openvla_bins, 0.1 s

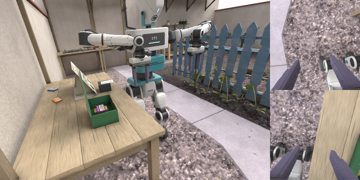R 43 -48 889, 8 91 40, -89 25 -39, 76. L 468 -169 1081, 8 91 40, -89 25 -39, 76. Base. Camera 510, -8 -91 -40

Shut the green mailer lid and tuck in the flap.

128 128 128 128 128 128 151 128 128 128 128 128 128 151 153 128 126
